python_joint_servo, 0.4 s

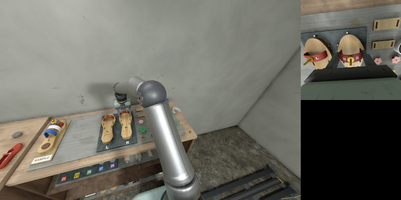R joints -12 36 10 82 -6 62 23, 600 189 76, 0 1 -100, 1 -100 -1, 69. Torso joints 463. Base. Camera 17 129 624, 77 -19 -60, -24 -97 0
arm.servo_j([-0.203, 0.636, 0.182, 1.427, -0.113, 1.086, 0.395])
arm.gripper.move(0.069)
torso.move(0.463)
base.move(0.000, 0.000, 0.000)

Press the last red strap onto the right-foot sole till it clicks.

arm.servo_j([-0.204, 0.643, 0.181, 1.435, -0.115, 1.071, 0.396])
arm.gripper.move(0.053)
